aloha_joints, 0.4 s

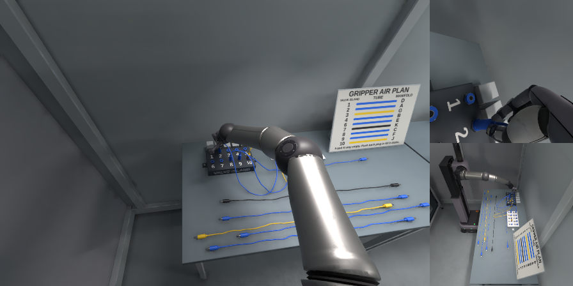R joints 97 14 43 56 94 25 -153, 684 -92 82, 9 -18 -98, 93 38 1, 0, tips 12 30 104, 14 46 105, 5 37 59, -8 34 53. Torso joints 824. Base. Camera 128 -9 678, 69 -7 -72, -11 -99 0
[1.701, 0.252, 0.745, 0.975, 1.645, 0.439, -2.673, 0.00, 0.012, 0.030, 0.104, 0.014, 0.046, 0.105, 0.005, 0.037, 0.059, -0.008, 0.034, 0.053, 0.824, 0.000, 0.000, 0.000]

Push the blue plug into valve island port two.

[1.693, 0.253, 0.746, 0.975, 1.648, 0.444, -2.681, 0.01, 0.013, 0.038, 0.102, 0.015, 0.039, 0.103, 0.005, 0.036, 0.057, -0.008, 0.035, 0.050, 0.823, 0.000, 0.000, 0.000]
